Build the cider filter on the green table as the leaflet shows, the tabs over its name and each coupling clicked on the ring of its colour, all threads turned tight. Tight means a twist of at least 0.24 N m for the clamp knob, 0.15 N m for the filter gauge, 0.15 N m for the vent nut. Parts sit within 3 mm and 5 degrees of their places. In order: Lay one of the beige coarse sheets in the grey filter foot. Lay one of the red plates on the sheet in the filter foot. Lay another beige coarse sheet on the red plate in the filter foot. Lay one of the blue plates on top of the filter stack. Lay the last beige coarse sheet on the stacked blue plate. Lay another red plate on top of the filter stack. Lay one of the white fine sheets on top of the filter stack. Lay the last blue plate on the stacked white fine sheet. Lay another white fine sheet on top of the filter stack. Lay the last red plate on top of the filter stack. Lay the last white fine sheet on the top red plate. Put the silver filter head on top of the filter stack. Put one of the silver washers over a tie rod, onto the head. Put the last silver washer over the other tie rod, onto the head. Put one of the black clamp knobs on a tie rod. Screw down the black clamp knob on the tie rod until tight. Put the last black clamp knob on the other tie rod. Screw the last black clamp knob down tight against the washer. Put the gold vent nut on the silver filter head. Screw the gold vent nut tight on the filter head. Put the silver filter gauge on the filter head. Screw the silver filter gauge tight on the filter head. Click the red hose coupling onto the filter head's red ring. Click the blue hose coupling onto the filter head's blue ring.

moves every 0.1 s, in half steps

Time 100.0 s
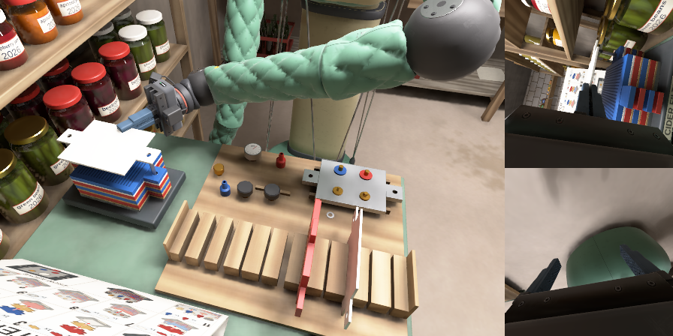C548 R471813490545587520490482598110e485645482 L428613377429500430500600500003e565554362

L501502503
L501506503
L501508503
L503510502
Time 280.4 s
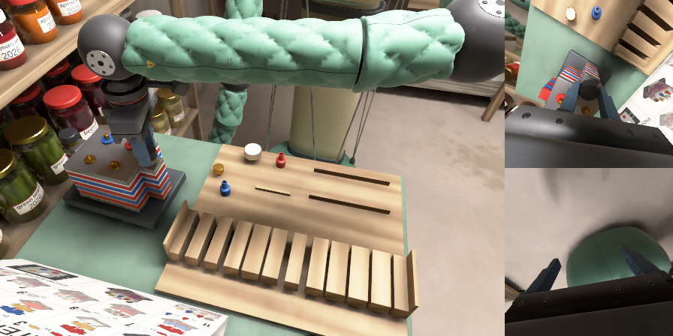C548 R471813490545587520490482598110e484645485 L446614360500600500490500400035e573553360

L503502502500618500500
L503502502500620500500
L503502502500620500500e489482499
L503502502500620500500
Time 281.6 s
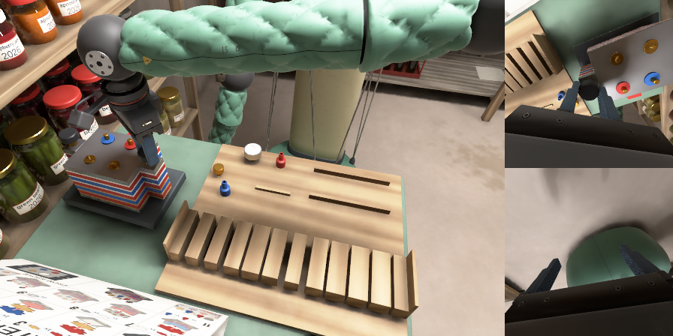C548 R471813490545587520490482598110e484645485 L446614360500600500445500583035e571541357

L503502502500564500500
hold
hold
hold
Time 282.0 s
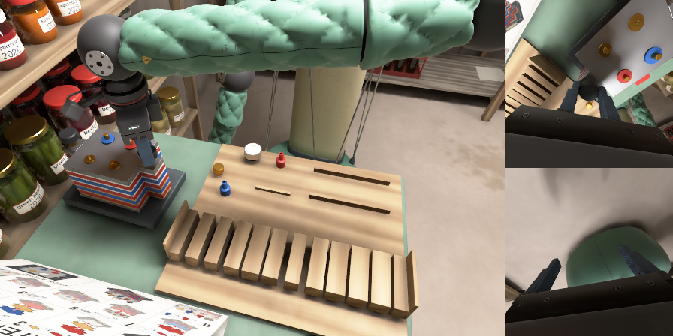C548 R471813490545587520490482598110e484645484 L446614360500600500470500595035e571539357

hold
L503496502
hold
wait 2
L503500502500486500510
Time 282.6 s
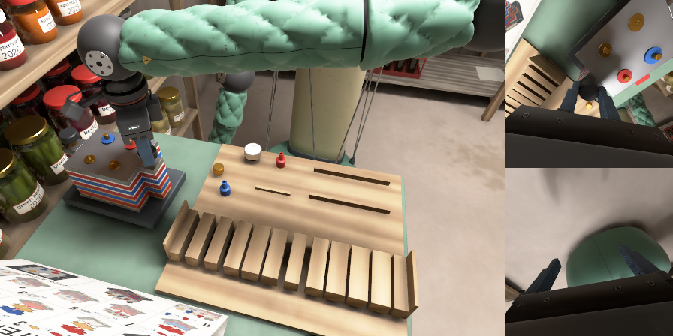C548 R471813490545587521490482598110e484645484 L446614360500600500469500595035e571539357

L503502502500468500509
L503502502500434500500
L502498501499404502500e493518505
L502496501499388502500
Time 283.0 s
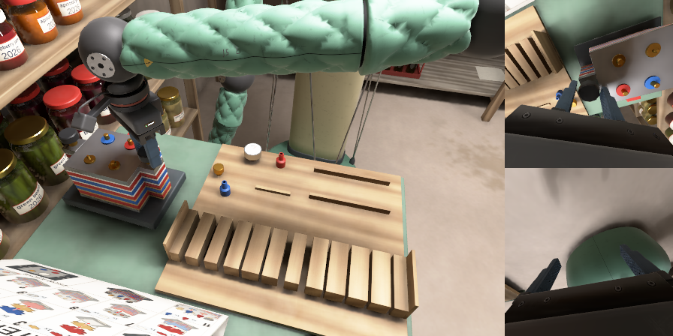C548 R471813490545587521490482598110e484645484 L446614360500600500426500567044e572542357

L502496501500382500500
L503498502500382500500e492522507
L503498502500384500500
L503496502500384500500
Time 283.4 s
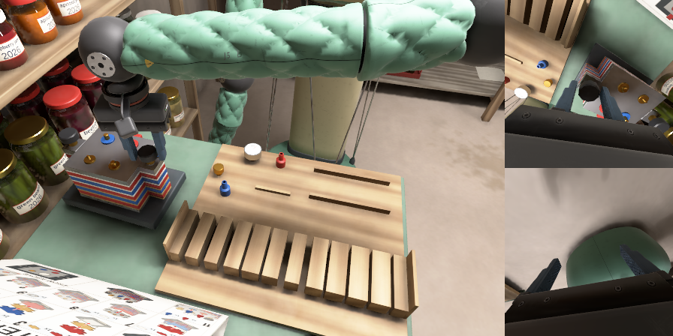C548 R471813490545587520490482598110e484645484 L446614361500600500401500490044e572545358

L503498502500384500500e493522508
L502498501500384500500
L502498501500382500500
L503498502500382500500e493526508
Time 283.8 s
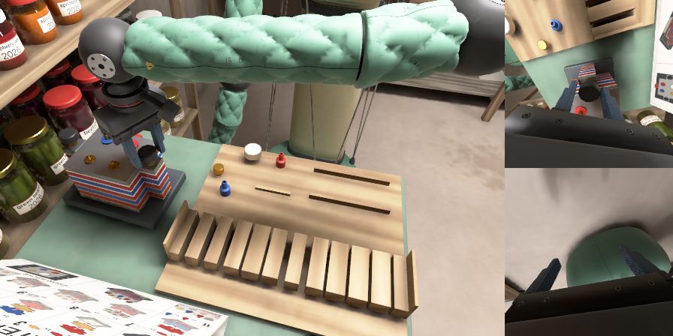C548 R471813490545587521490482598110e484645485 L446615361500600500439500420044e573550359

L502496501500384500500
L503496502500382500500
L503498502500386500500e494528510
L502496501500386500500
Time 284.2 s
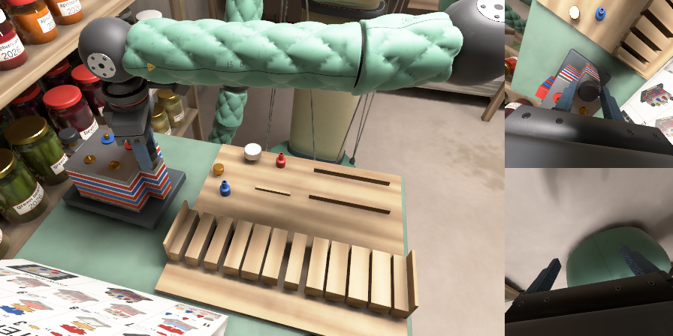C548 R471813490545587520490482598110e484645484 L447615360500600500517500401044e573554360

L502498504500384500500e491526511
L502498504500382500500
L502496501500384500500
L502498501500384500500e492532514
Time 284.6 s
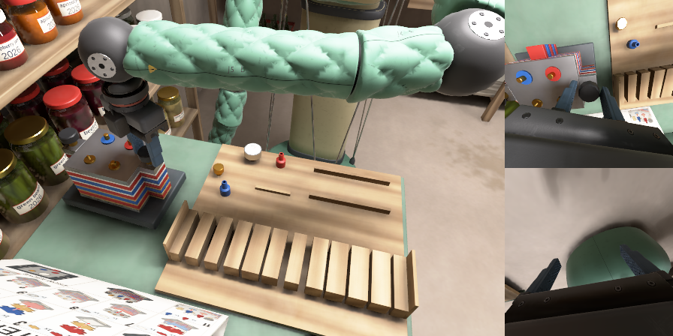C548 R471813490545587521490482598110e484645485 L446615361500600500584500446044e573560362

L503496499500382500500
L504496500500382500500
L503498502500384500500e491534516
L503496502498386499500
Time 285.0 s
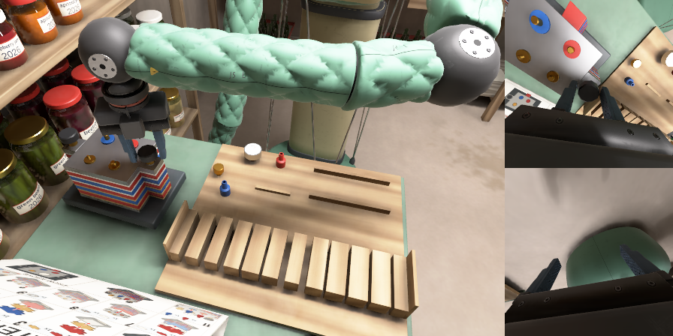C548 R471813490545587520490482598110e484645484 L446615361500600501597500526044e573566364

L502496501498384499500
L503498502500390500500e489534519
L503498502499404502500
L503496502499442502500
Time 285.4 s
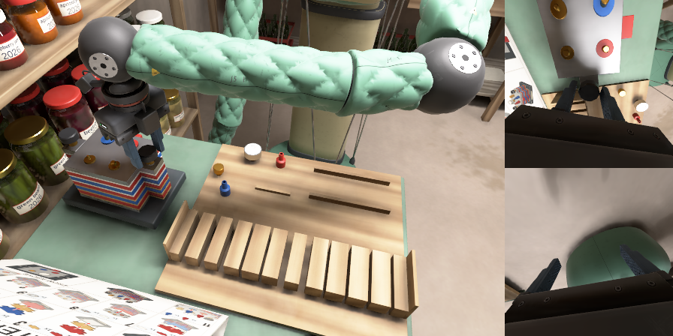C548 R471813490545587521490482598110e484645485 L447614361500600500555500583044e572573367

L502498504500482500486
L502496501500522500500
L502496501500554500500
L503496502500584500500e496470486
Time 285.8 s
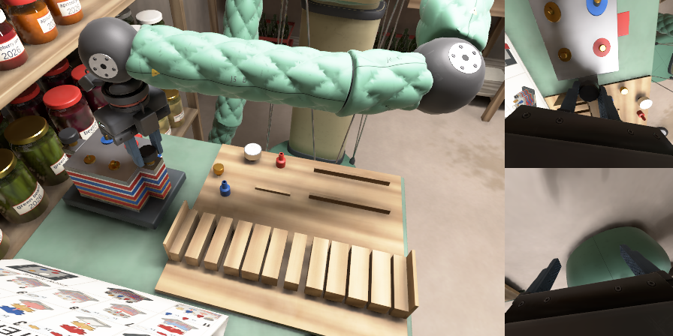C548 R471813490545587521490482598110e484645485 L446615360500600500571500570034e572573367

L503496502500606500500
L503496502500614500500
L503496502500616500500e498464487
L503496502500616500500
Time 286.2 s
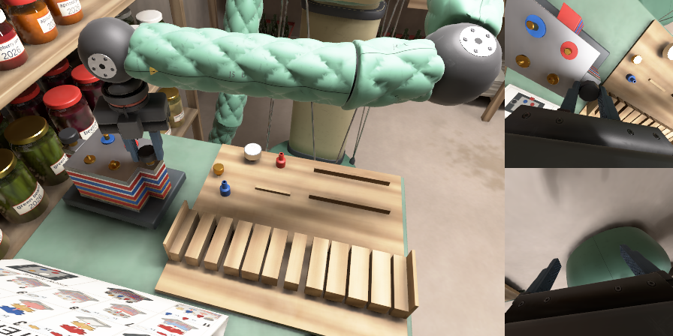C548 R471813490545587521490482598110e484645484 L446615360500600500600500498034e573566364

L503496502500618500500
L503496502500618500500e494466490
L503496502500616500500
L503496502500618500500
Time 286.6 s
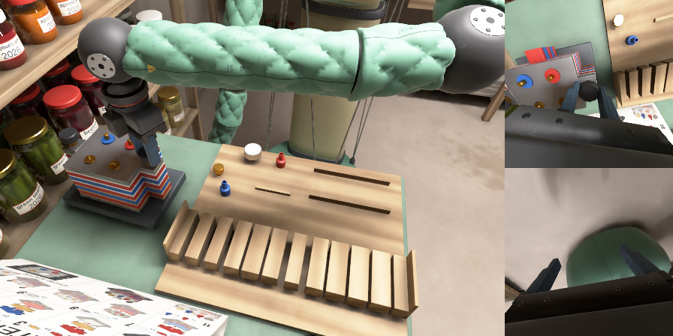C548 R471813490545587520490482598110e484645484 L446615360500600500566500425034e573558361

L503496502500618500500e494476494
L503496502500616500500
L503496502500618500500
L503496502500618500500e492478498
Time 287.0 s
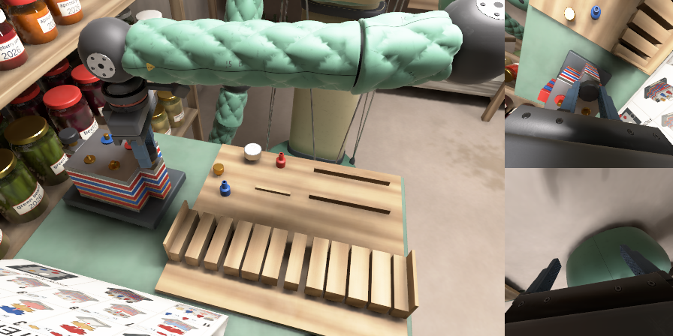C548 R471813490545587520490482598110e485645484 L446615360500600500489500401034e573554360

L503496502500618500500
L503496502500616500500
L503496502500616500500e492482498
L503496502500616500500
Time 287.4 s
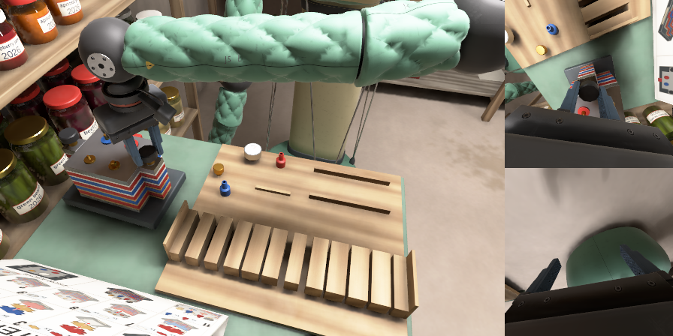C548 R471813490545587520490482598110e484645485 L446615361500600500419500441034e572549359

L503496502500616500500
L503496502500618500500e491484500
L503496502500616500500
L503496502500616500500
